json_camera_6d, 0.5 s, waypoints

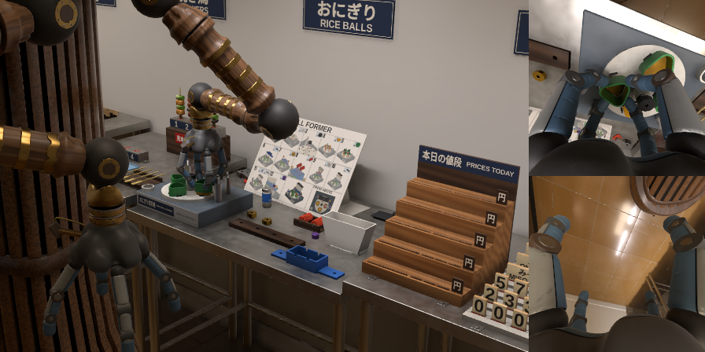R -265 244 1262, -1 95 33, 92 -12 37, 195, tips 0 -110 179, 109 0 179, 0 109 179, -109 0 179. L -197 17 2309, -1 95 33, -94 11 -33, 48, tips 0 34 178, 33 0 178, 0 -33 179, -33 0 179. Base. Camera 883, 1 -95 -33
{"right": {"position": [-0.265, 0.244, 1.262], "rotation": [-0.387, -0.303, 0.871, 0.922, -0.118, 0.369], "gripper": 0.195, "thumb": [0.000, -0.110, 0.179], "index": [0.109, 0.000, 0.179], "middle": [0.000, 0.109, 0.179], "ring": [-0.109, 0.000, 0.179]}, "left": {"position": [-0.197, 0.017, 2.309], "rotation": [0.351, 0.307, -0.885, -0.936, 0.108, -0.334], "gripper": 0.048, "thumb": [0.000, 0.034, 0.178], "index": [0.033, 0.000, 0.178], "middle": [0.000, -0.033, 0.179], "ring": [-0.033, 0.000, 0.179]}, "base": [0.000, 0.000, 0.000]}

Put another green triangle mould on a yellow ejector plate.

{"right": {"position": [-0.265, 0.244, 1.262], "rotation": [-0.387, -0.303, 0.871, 0.922, -0.118, 0.369], "gripper": 0.195, "thumb": [0.000, -0.110, 0.179], "index": [0.109, 0.000, 0.179], "middle": [0.000, 0.109, 0.179], "ring": [-0.109, 0.000, 0.179]}, "left": {"position": [-0.199, 0.026, 2.311], "rotation": [0.318, 0.312, -0.895, -0.948, 0.097, -0.303], "gripper": 0.033, "thumb": [0.000, 0.028, 0.175], "index": [0.022, -0.002, 0.174], "middle": [0.000, -0.022, 0.174], "ring": [-0.022, 0.000, 0.175]}, "base": [0.000, 0.000, 0.000]}
